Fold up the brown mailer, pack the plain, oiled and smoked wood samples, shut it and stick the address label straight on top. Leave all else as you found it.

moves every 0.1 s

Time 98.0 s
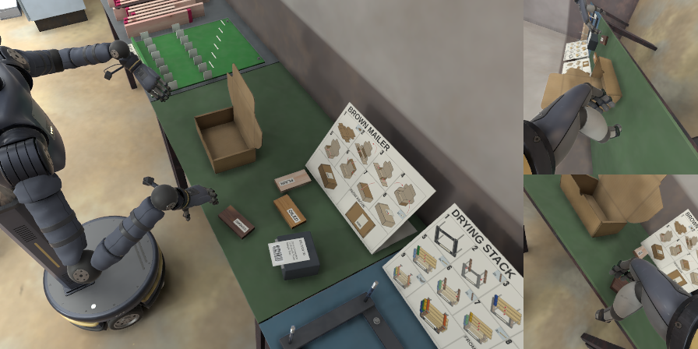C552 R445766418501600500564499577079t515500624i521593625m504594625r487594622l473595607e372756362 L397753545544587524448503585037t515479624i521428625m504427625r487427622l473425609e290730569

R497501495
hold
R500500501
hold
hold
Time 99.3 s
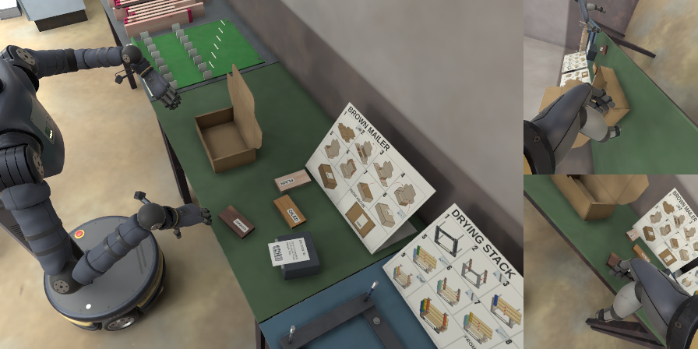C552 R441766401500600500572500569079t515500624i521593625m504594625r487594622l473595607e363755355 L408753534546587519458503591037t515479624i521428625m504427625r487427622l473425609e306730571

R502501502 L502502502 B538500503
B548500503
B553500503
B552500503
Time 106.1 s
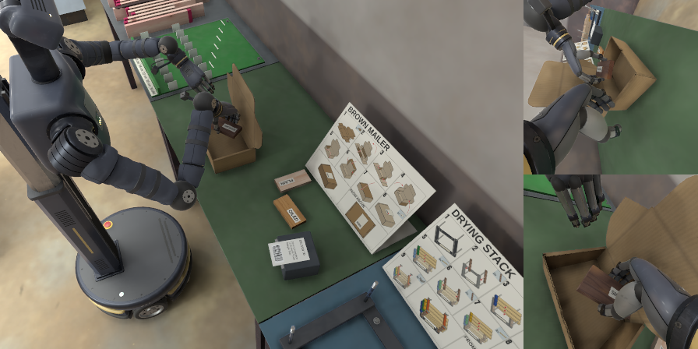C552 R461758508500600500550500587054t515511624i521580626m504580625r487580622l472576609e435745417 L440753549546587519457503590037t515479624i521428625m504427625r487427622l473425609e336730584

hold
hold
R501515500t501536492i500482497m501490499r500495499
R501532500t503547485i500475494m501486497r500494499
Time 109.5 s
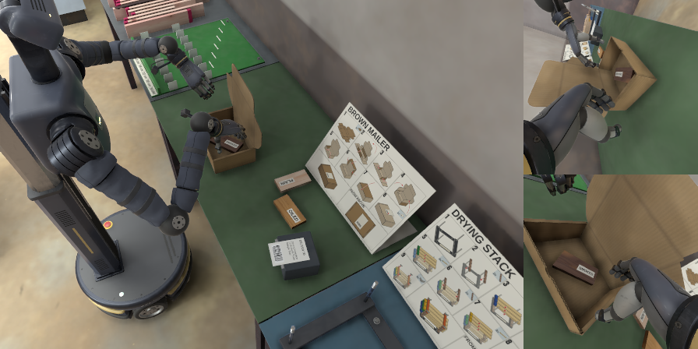C552 R468757482506600502562495578080t515499624i521594626m504594625r488594622l472596607e431747393 L440753549546587519457503590037t515479624i521428625m504427625r487427622l473425609e336730584

R524505455501507499500
R527506456501507500500
R530507457501507501500
R532508459502507501500
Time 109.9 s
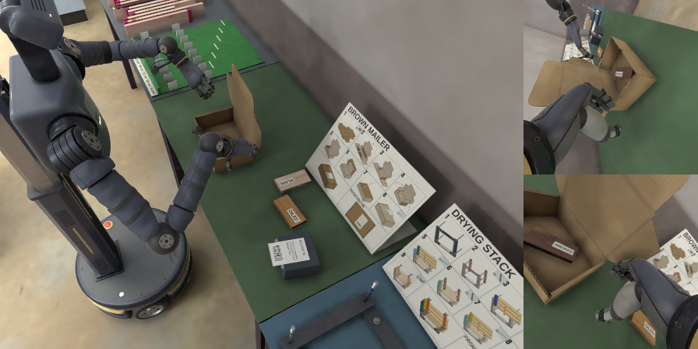C552 R478760465506600503569493572080t515499624i521594626m504594625r488594622l472596607e427744377 L440753549546587519457503590037t515479624i521428625m504427625r487427622l473425609e336730584

R534508462502507501500
R537508464501508502500
R539509465501508502500
R540509467500507502500
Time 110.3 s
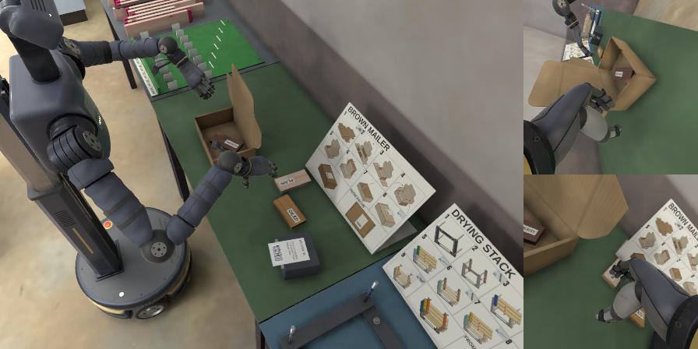C552 R497764446504600506578494562080t515499624i521594626m504594625r488594622l472596607e426740370 L440753550546587519457503590037t515479624i521428625m504427625r487427622l473425609e336730584

R540509469499507502500
R541509470498507502500
R541509470497506502500
R539508473496505501500
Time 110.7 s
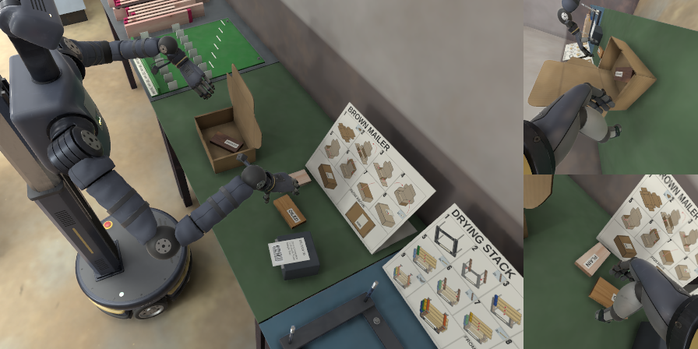C552 R512768434501600503583498555080t515499624i521594626m504594625r488594622l472596607e431736372 L440753550546587519457503590037t515479624i521428625m504427625r487427622l473425609e336730584

R524505484497503500500
R507502495
hold
hold
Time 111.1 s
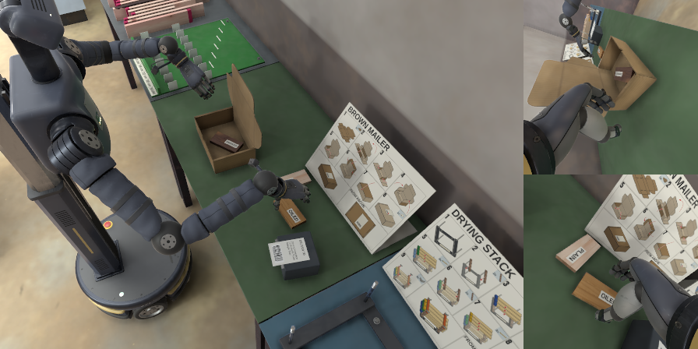C552 R521769428500600500585500552080t515499624i521594626m504594625r488594622l472596607e434735374 L440753550546587519457503590037t515479624i521428625m504427625r487427622l473425609e336730584

hold
hold
R501514499499502500500t500499500m500501500r500501500l500501500
R502526497499503500500
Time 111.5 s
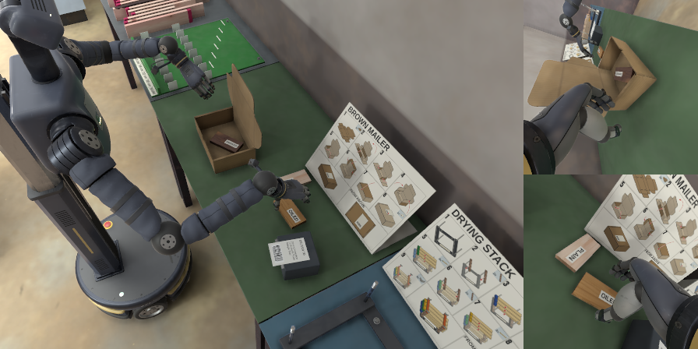C552 R521770428500600500586500552080t515499624i521594626m504594625r488594622l472596607e434736374 L440753550546587519457503590037t515479624i521428625m504427625r487427622l473425609e336730584

R501527498
R501520499t500505500i500496500m500496500r500496500l500497501
R500513500t500506500m500495500l500495502
R500508500t500506500i500496500m500495500r500495500l500494502
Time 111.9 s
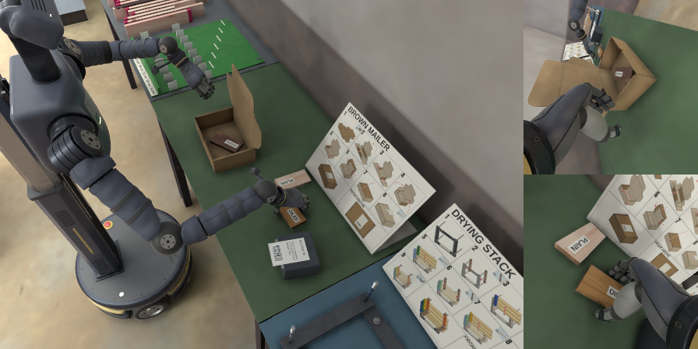C552 R522781427500600499587500550074t515502624i521591625m504591625r488592622l473591609e432738376 L440753550546587519457503590037t515479624i521428625m504427625r487427622l473425609e336730584

Rt500506500i500496500m500495500r500495500l499495501
Rt500505500i500495500m500495500r500495500
Rt500505500i500495500m500495500r500495500l500496500
Rt500505500i500495500m500495500r500495500l500496500
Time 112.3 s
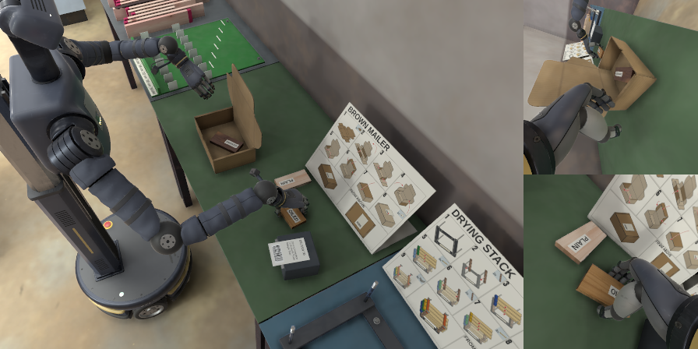C552 R522782427500600499587500550062t515508624i521586625m504586625r488586622l473585610e432739376 L440753550546587519457503590037t515479624i521428625m504427625r487427622l473425609e336730584

Rt500505500i500495500m500495500r500495500
Rt500504500i500495500m500495500r500495500l500497500
Rt500499500i501500500m500495500r500495500l500497500
Rt500508500i500497500m500499500r500499500
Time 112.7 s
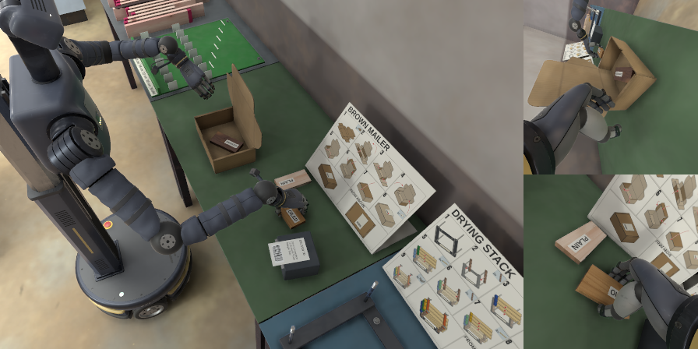C552 R522782427500600499587500550057t515510624i521582626m504581626r488581622l473580610e432739376 L440753550546587519457503590037t515479624i521428625m504427625r487427622l473425609e336730584

Rt500517498i500493499m500498499r500499500
R500498500t501525497i499489499m500496499r500498500
R500489500t501522497
R500478501t500523497i500487499m500492499r500497499l500498500
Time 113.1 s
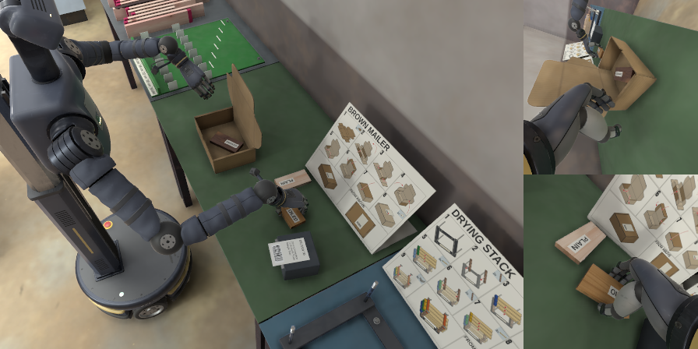C552 R522781427500600499587500550054t516513624i521582625m504582625r487582622l473579610e432738376 L440753550546587519457503590037t515479624i521428625m504427625r487427622l473425609e336730584

R500471501
R500472500
R500482499t500523496m500493499
hold
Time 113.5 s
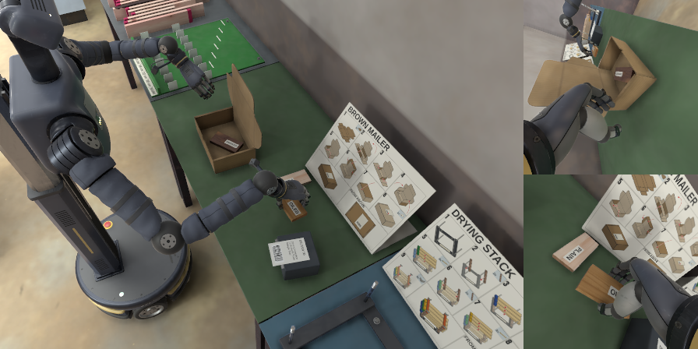C552 R522770427500600499587500550054t516513625i521582626m504582625r487582621l473578610e434735374 L440753550546587519457503590037t515479624i521428625m504427625r487427622l473425609e336730584

hold
hold
R486489515502500507500
R472479529503500512500
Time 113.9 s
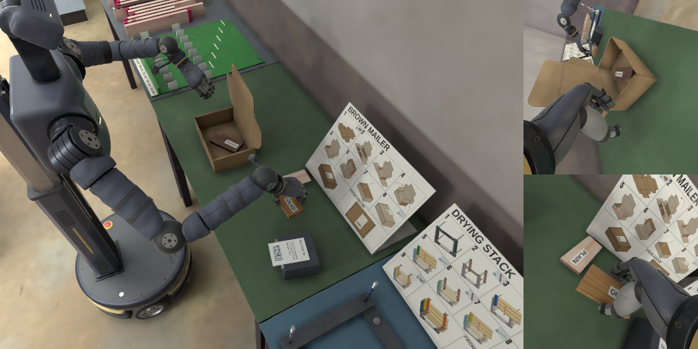C552 R517766432493600501587505550054t515513625i521582626m504582625r487582621l473578610e435735375 L440753549546587519457503590037t515479624i521428625m504427625r487427622l473425609e336730584

R466476533503499511500
R463479532502499508500
R462481533502499504500
R462483534502499502500
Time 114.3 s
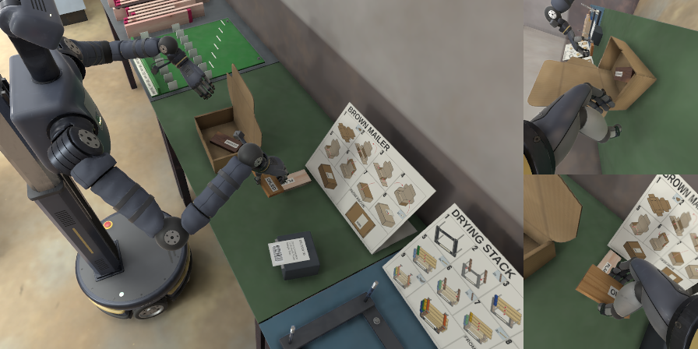C552 R501758446484599504585511551054t515513625i521582626m504582625r487582621l473578610e436736378 L440753550546587519457503590037t515479624i521428625m504427625r487427622l473425609e336730584

R463486535
R464489537
R465491540499499500500
R467494541498499500500
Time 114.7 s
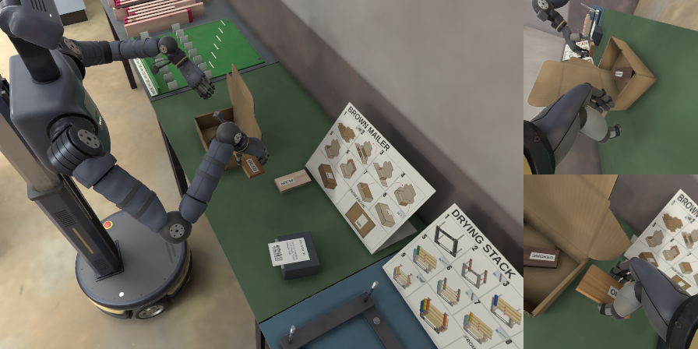C552 R485753463484599503585512552054t515513625i521582626m504582625r487582621l473578610e436739385 L440753550546587519457503590037t515479624i521428625m504427625r487427622l473425609e336730584

R469497543498498500500
R470499545498497500500
R473501546499497499500
R475504547499496497500
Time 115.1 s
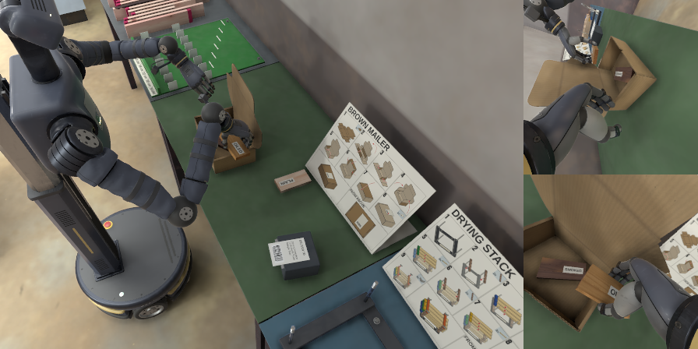C552 R473753480485599501583512554054t515513625i521582626m504582625r487582621l473578610e438742400 L440753550546587519457503590037t515479624i521428625m504427625r487427622l473425609e336730584

R477506548499494496500
R479507548500493494500
R481509549501491492500
R483510545501491491500
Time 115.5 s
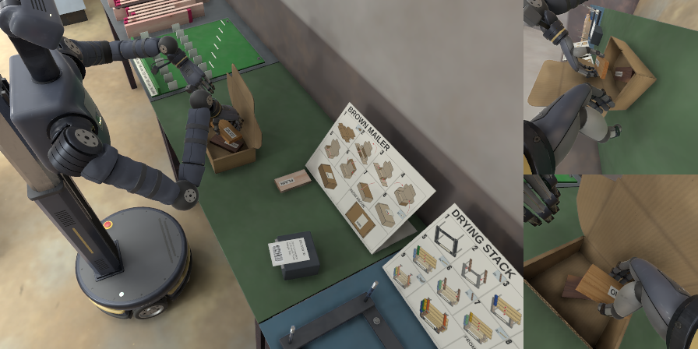C552 R463757504496600499576504564054t515513625i521582626m504582625r487582621l473578610e437743416 L440753550546587519457503590037t515479624i521428625m504427625r487427622l473425609e336730584

R490507527501494493500
R497502509
Rt499523496
hold
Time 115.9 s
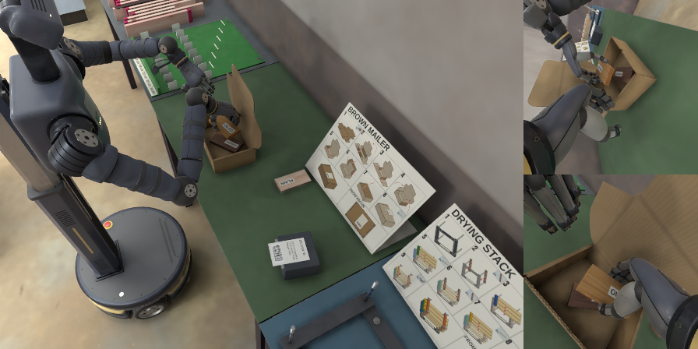C552 R461758509500600499574500567054t515513625i521582626m504582625r487582621l473578610e436744420 L440753549546587519457503590037t515479624i521428625m504427625r487427622l473425609e336730584

hold
hold
R500516499t501535491i499481497m501489498r501495500
R499532498t503546485i499475495m501486497r501494500
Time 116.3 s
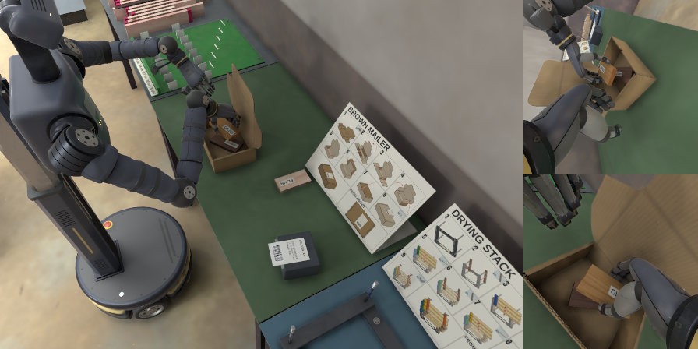C552 R461763509500600499574500567053t514513624i521581625m504582625r488582622l473578610e435745419 L440753550546587519457503590037t515479624i521428625m504427625r487427622l473425609e336730584

R499536498t504546484i499474494
R500531499t504547483i499472494m500484496r500493499l500499500
R499524499e495505493
R499517500t502536490i500479497m500488498r500495500
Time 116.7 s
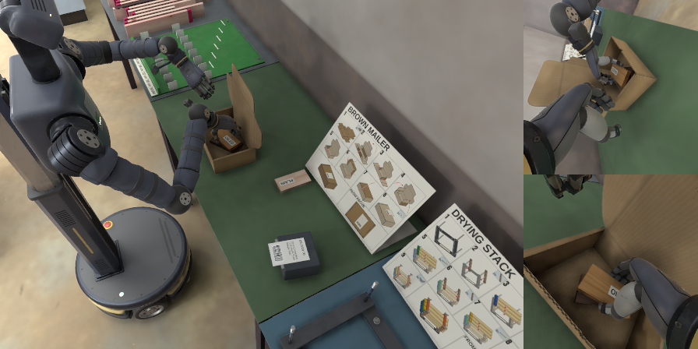C552 R461776508500600499574501567052t515514624i521582625m504582625r487582622l473577610e431749415 L440753550546587519457503590037t515479624i521428625m504427625r487427622l473425609e336730584

R500510500t500513498i500493499m500496499r500499500
R500505500t500499500i500501500m501501500r500501500l500502500
Rt500498500i500502500m501502500r501502500l500503500
Rt500498500i500503500m500503500r501504500l500505500
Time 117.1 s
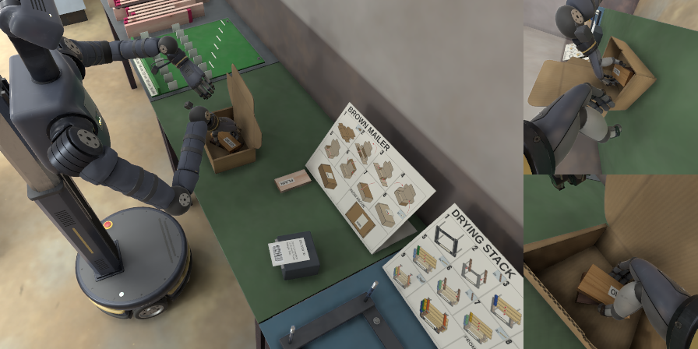C552 R461777508500600500574500567058t515511624i521584625m505584625r488584622l473579610e431750415 L440753550546587519457503590037t515479624i521428625m504427625r487427622l473425609e336730584

Rt500497500i500504500m500504500r500505500l500504500
Rt500488500i500511500m500511500r500511500l500513498
R500499500t500487500i500511500m500512500r500511500l499514497
R500494500t500491500i500506500m500506500r500506500
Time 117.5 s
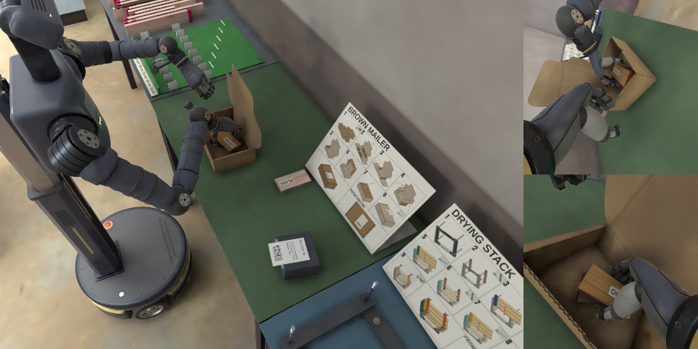C552 R461777508500600499574500567081t515499625i521595626m505595626r488596622l472594607e431750415 L440753550546587519457503590037t515479624i521428625m504427625r487427622l473425609e336730584

R500479500t500497500l500504499
R500465500
R500458500t500501500
R499460500
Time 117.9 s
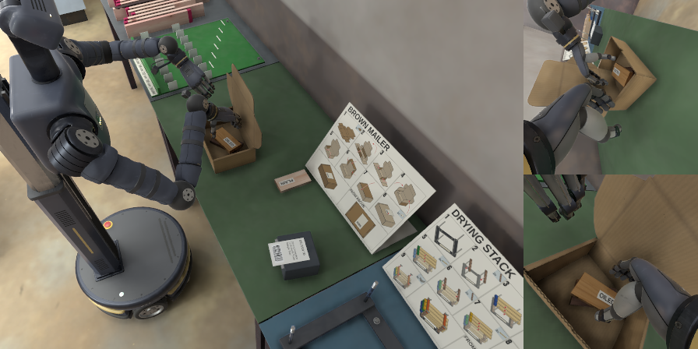C552 R461762508500600500574500567082t515498625i521595626m505595626r488596622l473595607e434746418 L440753550546587519457503590037t515479624i521428625m504427625r487427622l473425609e336730584

R500475500
hold
hold
hold
R504499477503494496500t500497500i500503500m499503500r500503500l499505498
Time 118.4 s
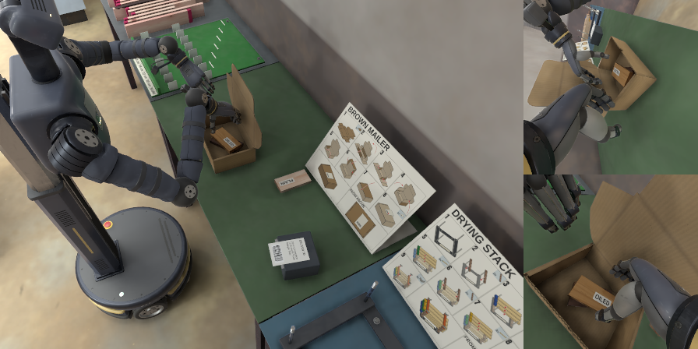C552 R461758508500600500574500567081t515499625i521595626m505595626r488596622l473594607e436744419 L440753550546587519457503590037t515479624i521428625m504427625r487427622l473425609e336730584

R508498455505489491500
R510495446505487491500m500503500e498495429
R511492447504486492500t500499500
R513491450502486494500
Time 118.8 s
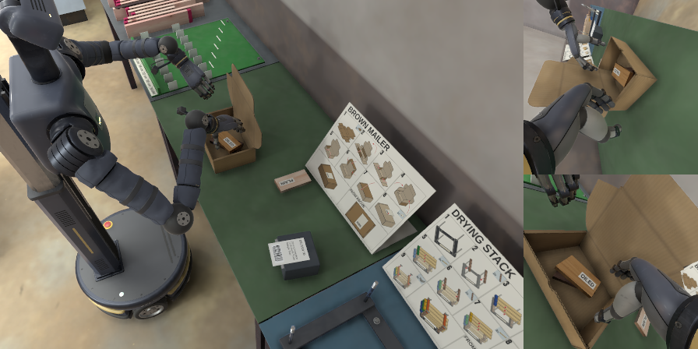C552 R465756490511599507562488578087t515496625i521598626m504598626r488598622l472599605e435742391 L440753549546587519457503590037t515479624i521428625m504427625r487427622l473425609e336730584

R516490452501487496500
R519491453501487497500
R522494453500487497500
R528499456500486496500
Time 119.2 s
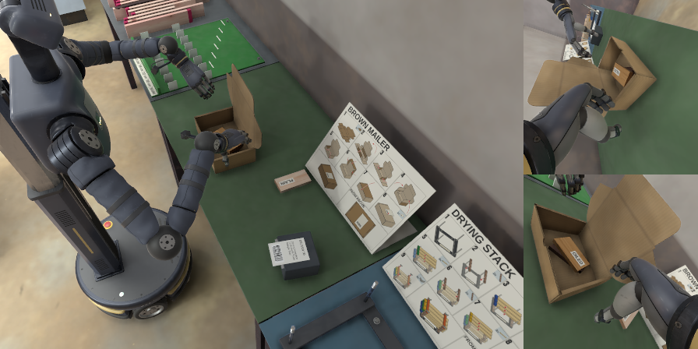C552 R475752467517598512541482590088t515495625i521598626m504598626r488598622l472599605e432730366 L440753550546587519457503590037t515479624i521428625m504427625r487427622l473425609e336730584

R533505462499486496500
R539512471498486496500
R543517481497485495500
R546521492495485495500
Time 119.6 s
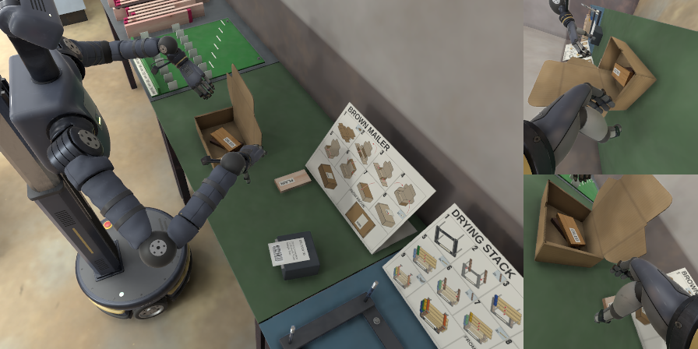C552 R492757453520597514519482597088t515495625i521598626m504598626r488598622l472599605e432724361 L440753549546587519457503590037t515479624i521428625m504427625r487427622l473425609e336730584

R547522500494485496500
R547520507493484498500
R546518512492484498500
R541514513492486498500
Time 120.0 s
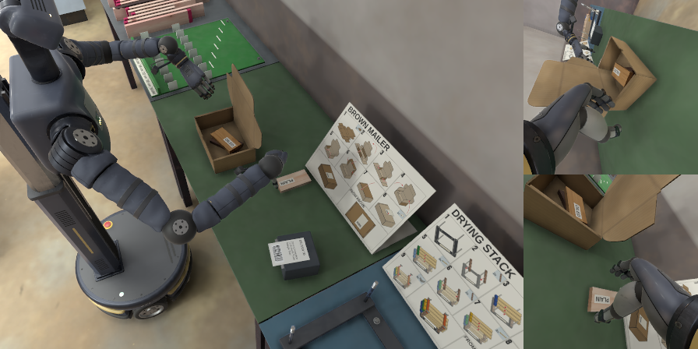C552 R513766456521597509495492599088t515495625i521598626m504598626r488598622l472599605e444726381 L440753549546587519457503590037t515479624i521428625m504427625r487427622l473425609e336730584

R535511512493489499500
R529508511494491500500
R517505506496494500500
hold
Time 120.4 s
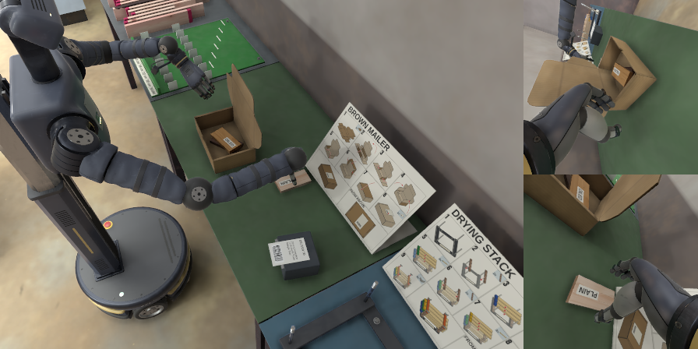C552 R524769461520598505481499598088t515495625i521598626m504598626r488598622l472599605e453719401 L440753550546587519457503590037t515479624i521428625m504427625r487427622l473425609e336730584

hold
hold
hold
hold
